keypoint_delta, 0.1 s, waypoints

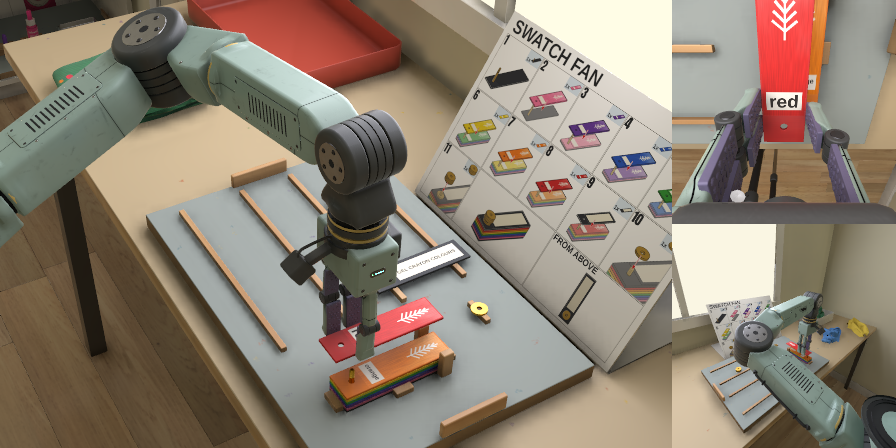R 28 798 791, -1 100 0, 50 0 -87, 39. Base. Camera 903, 1 63 78, 100 -1 0

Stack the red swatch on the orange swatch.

R512515485505499492497499508 B500499500
